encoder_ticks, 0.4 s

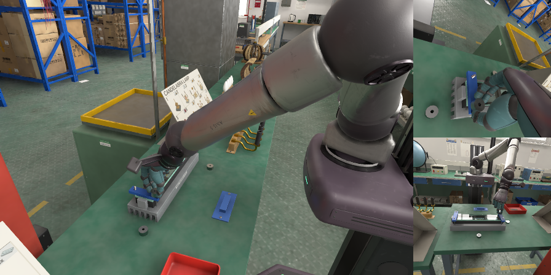R joints -67 58 -53 109 -141 -14 -147, 529 134 916, 0 0 -100, 86 -52 0, 19, tips 15 28 125, 24 62 126, 6 63 126, -10 40 66, -21 39 59. Torso joints 752. Base. Camera 258 587 1376, 24 -84 -49, -95 -30 4
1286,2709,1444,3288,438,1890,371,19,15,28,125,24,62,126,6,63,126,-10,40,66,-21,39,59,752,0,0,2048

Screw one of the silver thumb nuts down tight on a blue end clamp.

1216,2927,1248,3122,466,1463,808,2,16,44,121,22,54,124,6,57,123,-10,40,63,-21,39,57,752,0,0,2048
